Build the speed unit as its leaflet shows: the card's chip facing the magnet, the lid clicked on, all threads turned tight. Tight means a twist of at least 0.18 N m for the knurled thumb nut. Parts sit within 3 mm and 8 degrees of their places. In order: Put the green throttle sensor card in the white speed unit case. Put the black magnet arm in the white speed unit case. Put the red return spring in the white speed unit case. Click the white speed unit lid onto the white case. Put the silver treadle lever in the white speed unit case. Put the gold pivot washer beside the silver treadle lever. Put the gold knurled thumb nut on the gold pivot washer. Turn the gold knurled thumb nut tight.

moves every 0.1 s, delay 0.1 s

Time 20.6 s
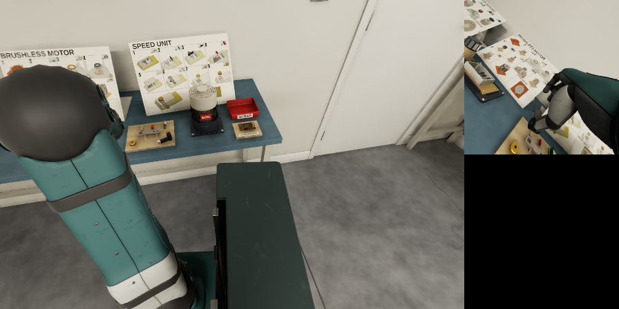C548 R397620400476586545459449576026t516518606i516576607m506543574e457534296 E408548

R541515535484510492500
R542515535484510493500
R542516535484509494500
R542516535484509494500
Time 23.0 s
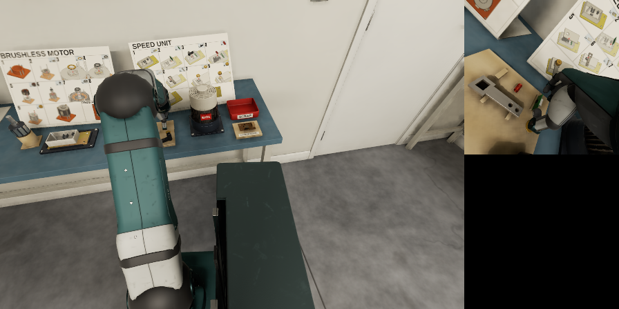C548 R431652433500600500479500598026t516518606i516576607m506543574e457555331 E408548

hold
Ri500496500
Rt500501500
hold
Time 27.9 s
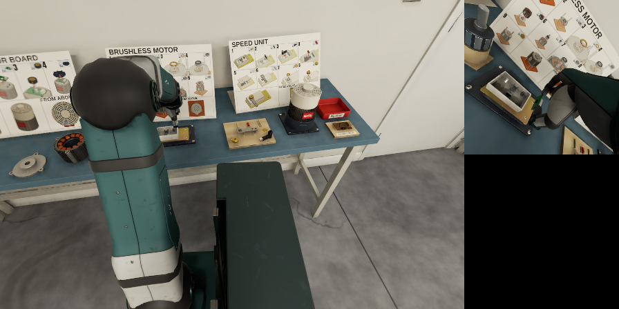C548 R448635416504600501483499598019t517523607i517569608m506545563e465540311 E408548

B514500501
R500500500
hold
hold
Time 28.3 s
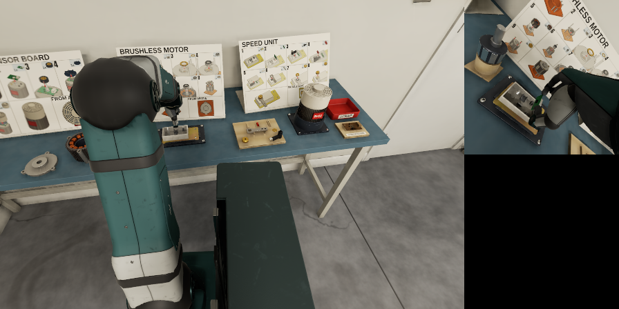C548 R448635416504600501483499598019t517523607i517569608m506545563e465540311 E408548

hold
R503508503500501500500 B500500500
R506517506
R507523508500501500500
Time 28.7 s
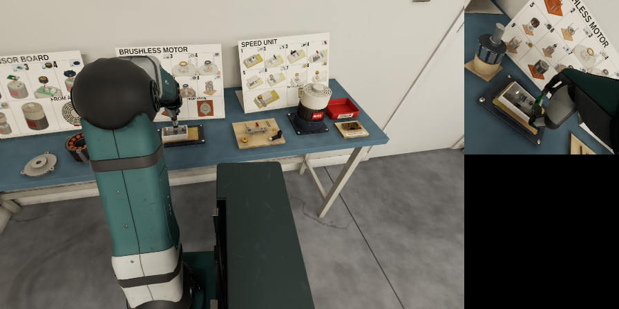C548 R449636417503600501483499599019t517523607i517569608m506545563e465540312 E408548

R507524508500501500500
R505519505500501500500
R502513502
R501507500
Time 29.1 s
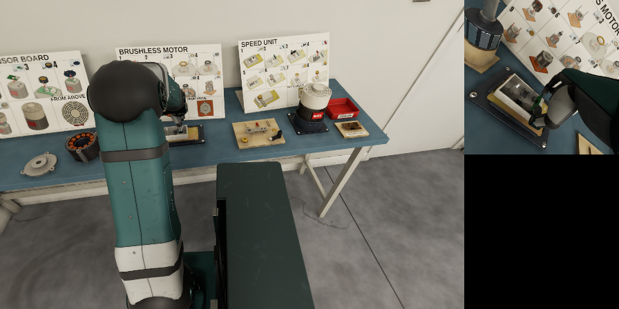C548 R451646420504600501485500599019t517523607i517569608m506545563e465544318 E408548

R501503500t500505498i501494497
R500502500t500503499i501496498
Rm500499501
R500501499i501495498m500499502
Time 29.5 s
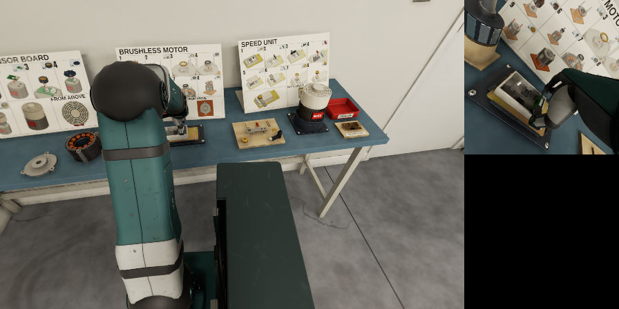C548 R451648420504600501485500599019t517523607i517569608m506545563e465544320 E408548

hold
R501501500
R501502500t500504498
R500503500m500500499
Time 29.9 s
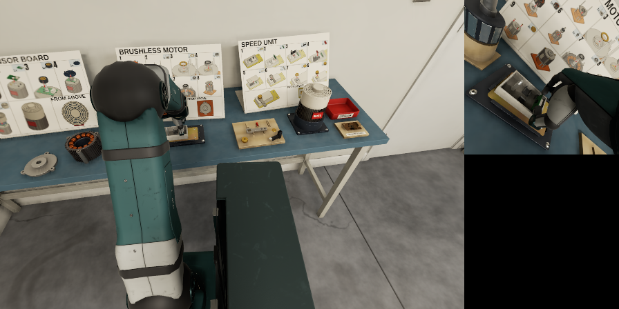C548 R451648420504600501485500599018t517523607i517569608m506544565e465544320 E408548

R499505500t500505498i501494498m500501499
Rt500506498i501492497
Rt500508498i501490497
Rt501510497i502489496m500500499
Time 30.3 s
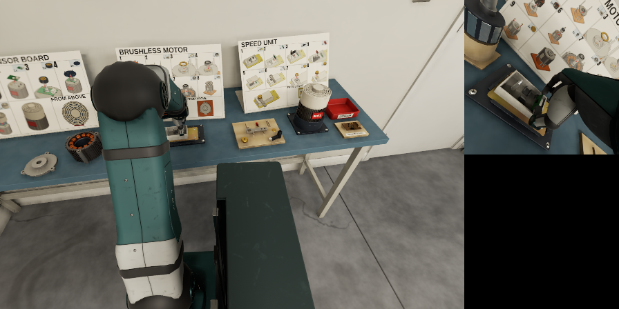C548 R451648420504600501485499599019t517523607i517569607m506545564e465545320 E408548

Rt501511496i502488495
hold
R500503499
R500502499500501500500
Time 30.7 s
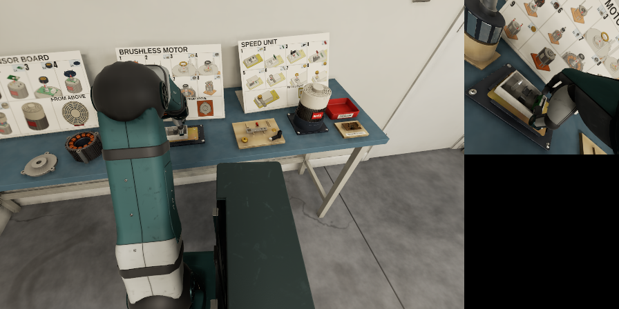C548 R451648420504600501485499599019t517523606i517569607m506545563e465545320 E408548

hold
R500503499500500500500
R501503500
hold
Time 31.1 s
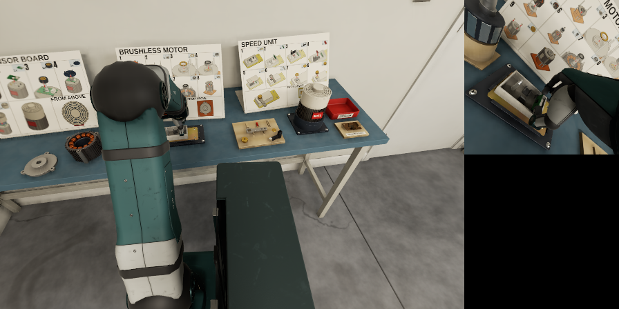C548 R451648420503600502485499599019t517523606i517569607m506545563e465544320 E408548

hold
R500503500
R500504501
hold
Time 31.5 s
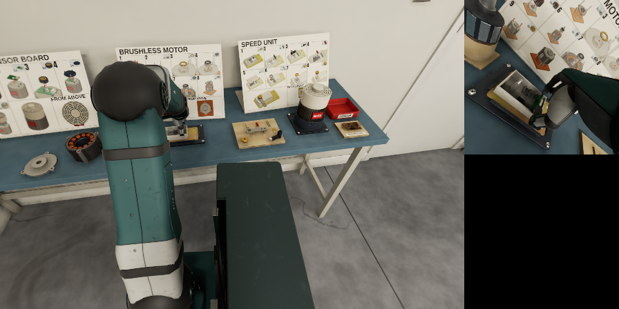C548 R451648420503600502485499599019t517523606i517569607m506545563e465545320 E408548

R499504501
Rt501512496i502487495
R499504501
R499504500
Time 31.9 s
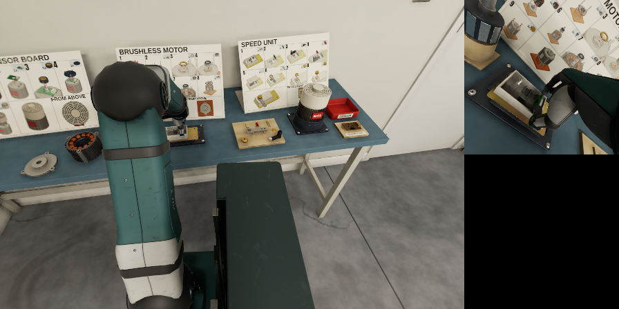C548 R451648420503600502485499599019t517523606i517569607m506545563e465545320 E408548

hold
R499505500
hold
R500505499
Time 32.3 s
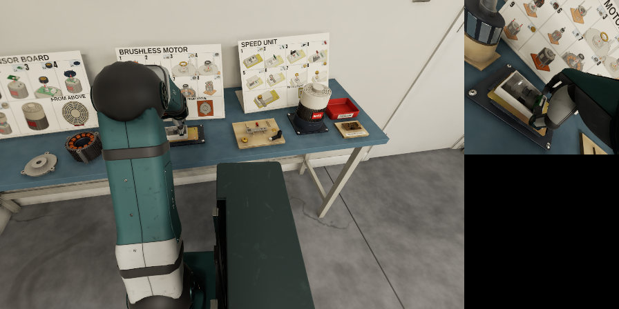C548 R451648420503600502485499599019t517523606i517569607m506545563e465545320 E408548

hold
R501505499
R501506500
R500507500
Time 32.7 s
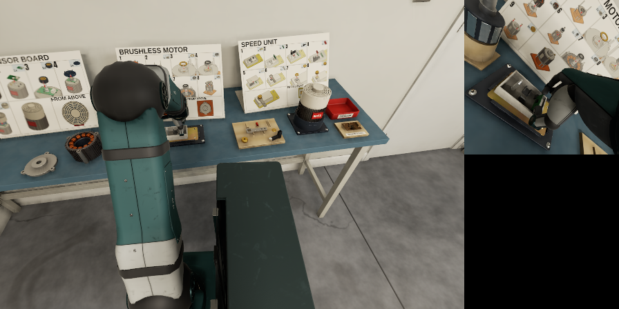C548 R451648420503600502485499599019t517523606i517569607m506545563e465545320 E408548

hold
hold
hold
R500504499499500500500
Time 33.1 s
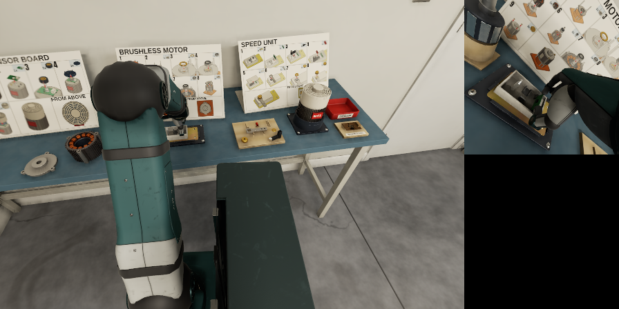C548 R451648420503600502485498599019t517523606i517569607m506545563e465545320 E408548

R500502498
R500502499499500500500
R501503499
hold
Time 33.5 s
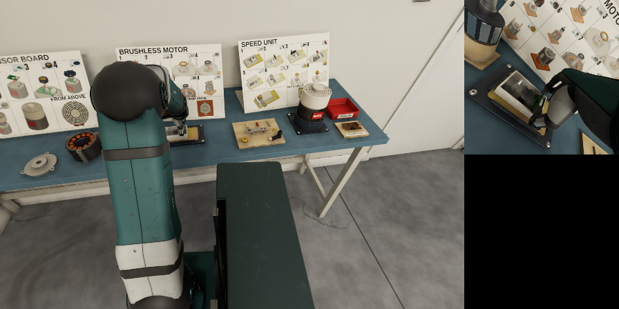C548 R451648420503600501485499599019t517523607i517569607m506545563e465544320 E408548

R501503500
R501503501
R501504501
R500504502
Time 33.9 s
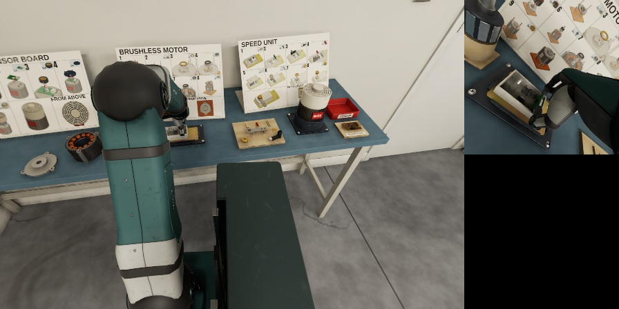C548 R452648420503600501486499599019t517523607i517569607m506545563e465545320 E408548

hold
R499504502
R498504501
R497504501
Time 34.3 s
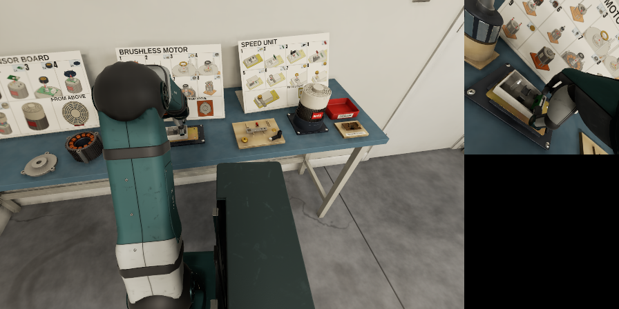C548 R452648420503600501486499599019t517523607i517569607m506545563e465545321 E408548

Rt501511497i502488496
R499505500
R499505499
hold
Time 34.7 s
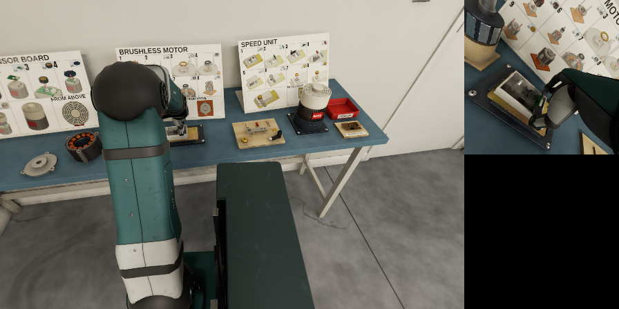C548 R451648420503600501485499599019t517523607i517569608m506545563e465545320 E408548

R500505498i502489496
R501506498
R502506499
hold
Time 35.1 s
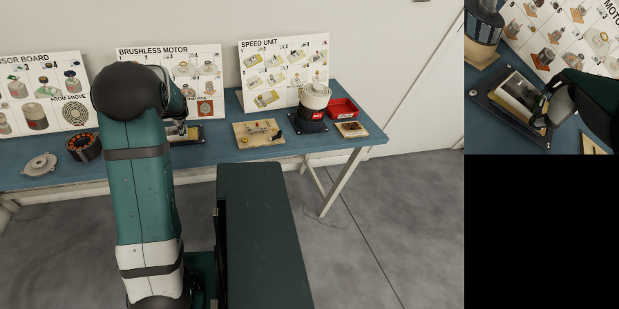C548 R451648420503600502485499599019t517523607i517569608m506545563e465545320 E408548

R500507500
hold
hold
hold
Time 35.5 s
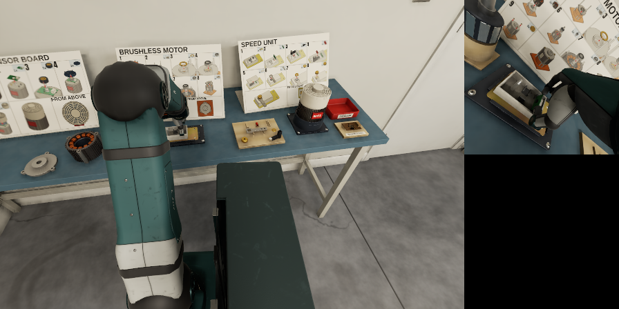C548 R451648420503600502486499599019t517523607i517569607m506545563e465545320 E408548

R499504499
R499501499
R499501499
hold
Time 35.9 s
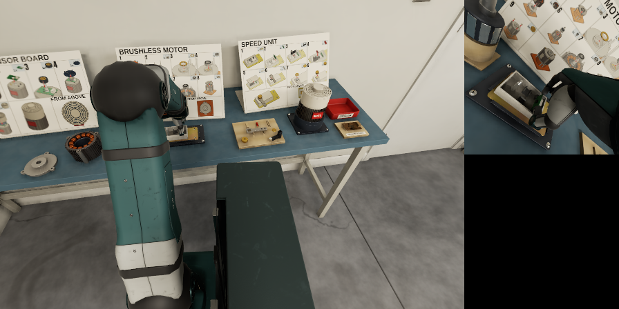C548 R451648420503600501485499599019t517523607i517569608m506545563e465544320 E408548

R500501499
Rt501510497i502490496
Rt501509497
hold
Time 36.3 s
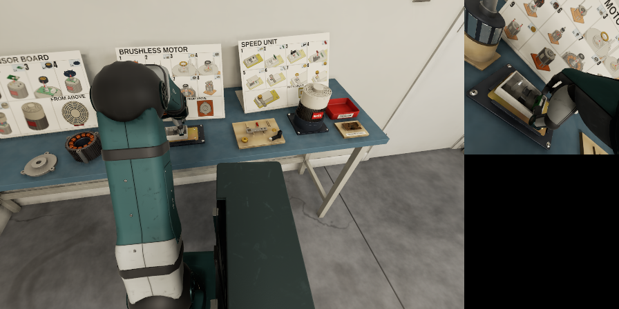C548 R451648420503600501485499599019t517523607i518569608m506545563e465544320 E408548

Ri501491496
R500502501
R501502501
R501502501
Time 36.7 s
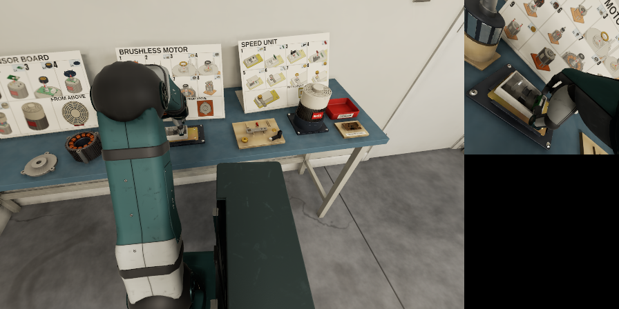C548 R451648420503600501485500599019t517523607i517569608m506545563e465544320 E408548

hold
R500503501
hold
hold
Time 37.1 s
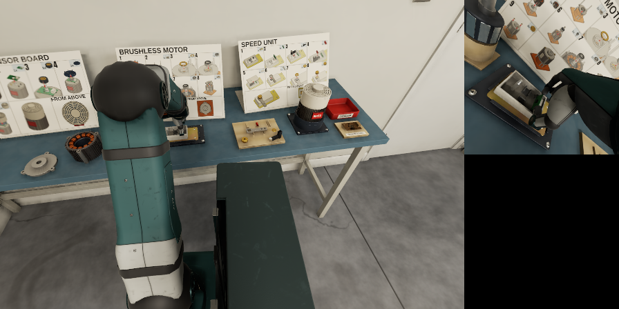C548 R451648420503600501485499599019t517523607i517569608m506545563e465545320 E408548

R500503501
R500503502t501510497i502490496
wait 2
Ri501490496
R500503500
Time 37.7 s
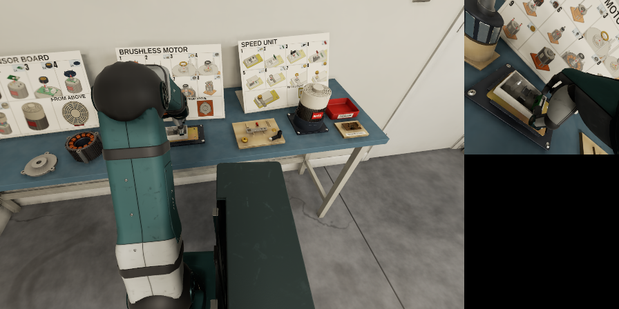C548 R451648420503600501485500599019t517523607i518569608m506545563e465545320 E408548

hold
R500504500
R500505500
R500506500
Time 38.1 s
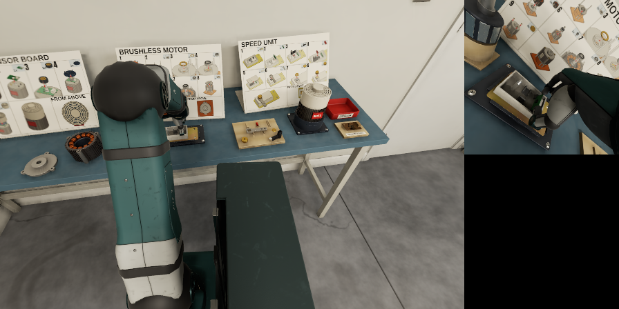C548 R451648420503600501485499599019t517523607i517569607m506545563e465545320 E408548

R500507500
Rt501511497i502489496
hold
Rt501512496i502488495
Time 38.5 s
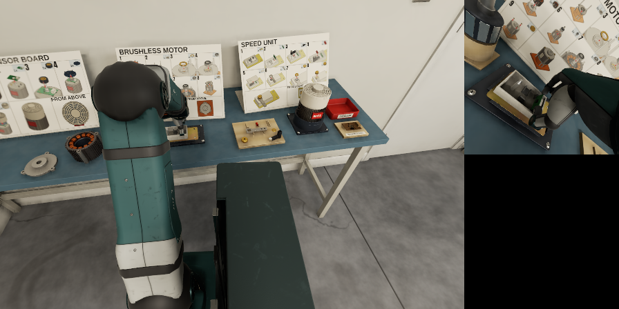C548 R451648420503600501485499599019t517523607i517569607m506545563e465545321 E408548

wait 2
R499503500
R499499501t501513496i502487495
hold
Ri502487495
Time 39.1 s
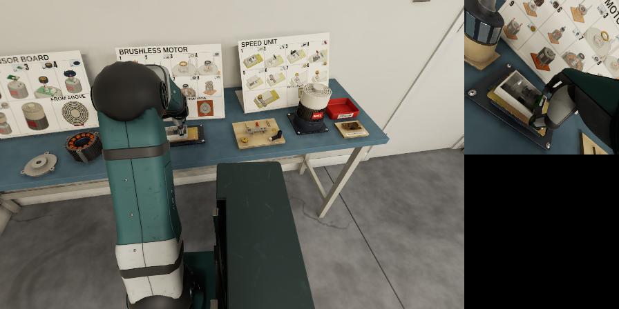C548 R451648420503600501485500599019t517523607i517569607m506545563e465545320 E408548

hold
R500501501t501512496i502488496
Ri502489496
R500502501t502511496
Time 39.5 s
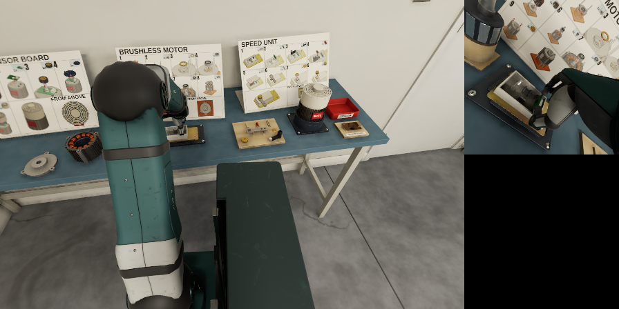C548 R451648420503600501485500599019t517523607i517568608m506545563e465545320 E408548

Rt501510496i501490496
Ri501491496
Rt501509497
R500503501
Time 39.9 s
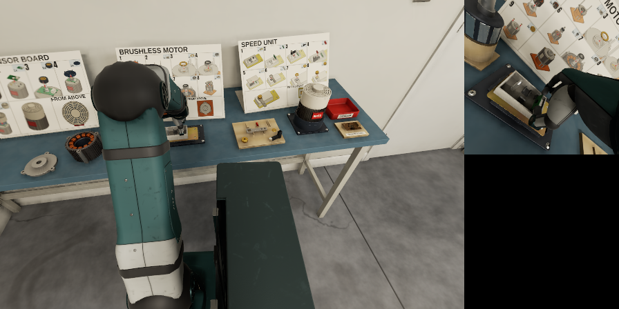C548 R451648420503600501485499599019t517523607i517568608m506545563e465545320 E408548

R500503500
Ri502492497
hold
R500504500
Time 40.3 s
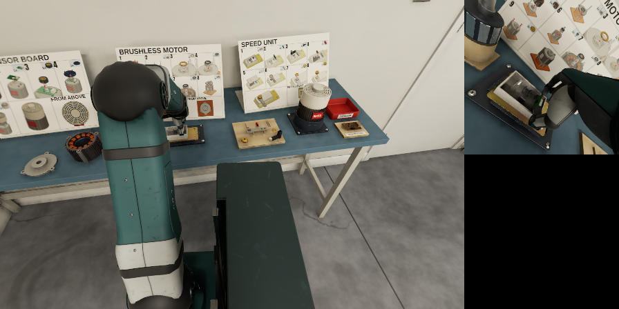C548 R451648420503600501485499599019t517523607i517568608m506545563e465545320 E408548

R500505501
R500506501
R500507500
Ri501491497
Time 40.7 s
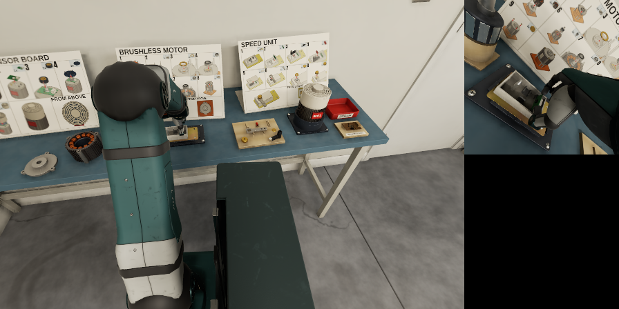C548 R451648420503600501485499599019t517523607i518569608m506545563e465545321 E408548

Rt501510497i501490497
R500507501t500511497i501489496
Rt501512496
hold
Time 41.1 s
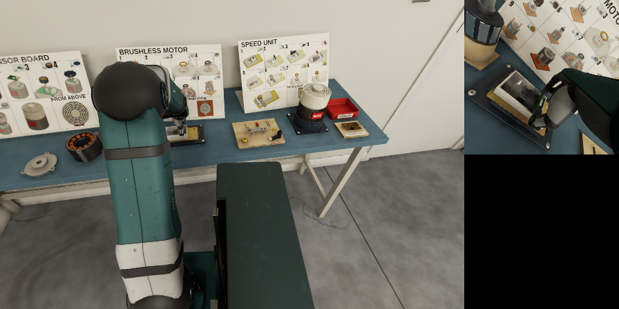C548 R451648421503600501485499599019t517523607i517569607m506545563e465545321 E408548

hold
R500503500i502488496
R500499500
R501499500
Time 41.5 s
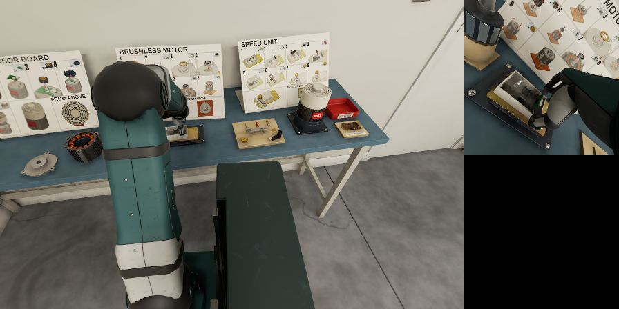C548 R451648420503600501485499599019t517523607i517569608m506545563e465545320 E408548

R502500500
Rt501511496i502489495
R501501500t500510497i502490496
R500501501t500509497i502491496
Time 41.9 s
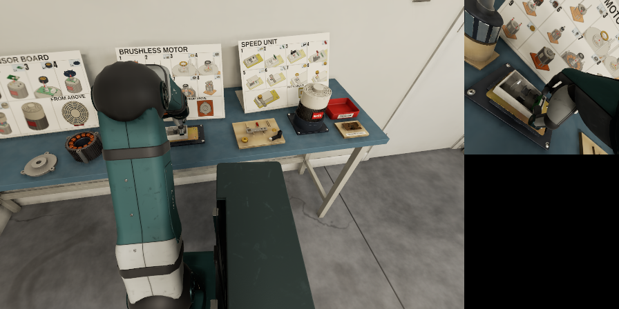C548 R452648420503600501485500599019t518523607i517569608m506545563e465545320 E408548

R500501501t500508497
Ri501492496
R500501500i501492497
Rt500507497
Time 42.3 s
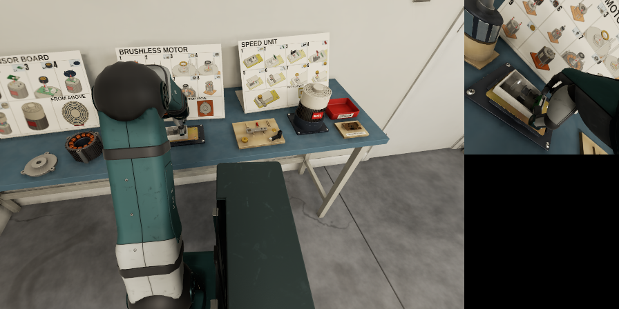C548 R452649420503600501485500599019t517523607i517568608m506545563e465545320 E408548

R500501499
R500501499i501493497
R500501500
R500502501
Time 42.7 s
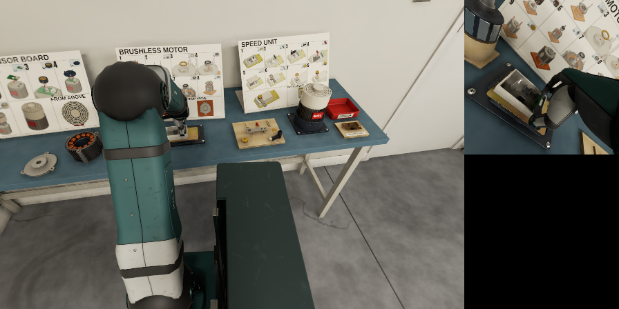C548 R452649420503600501485500599018t517523607i517569608m506545563e465545320 E408548

R500502501
R500502500
R499502500
hold
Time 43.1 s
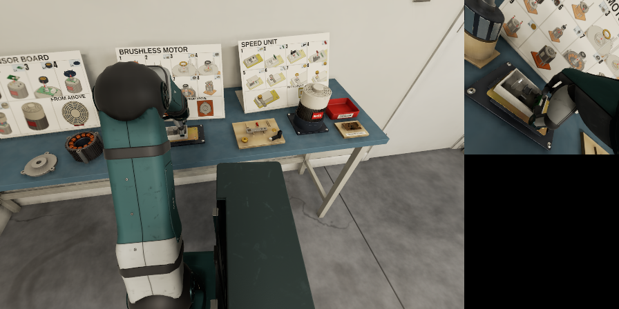C548 R452650420503600501485500599018t517523607i517569608m506545563e465545321 E408548

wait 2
Rt500503499i501496499
Rt500501500i500499500
Rt500498500i500502500
Rt499496500i499504500
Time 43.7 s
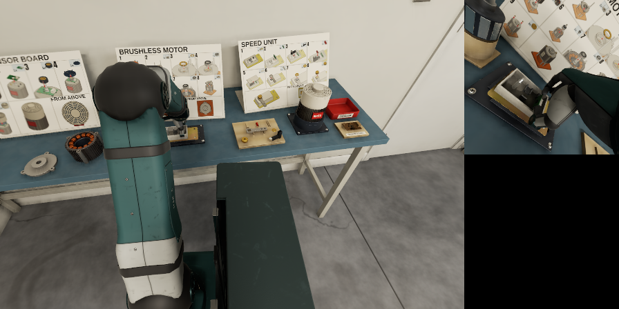C548 R451650420503600501485500599018t517523607i517569608m506545563e465545321 E408548

hold
Rt500499500
Ri500502500
hold
R500499500
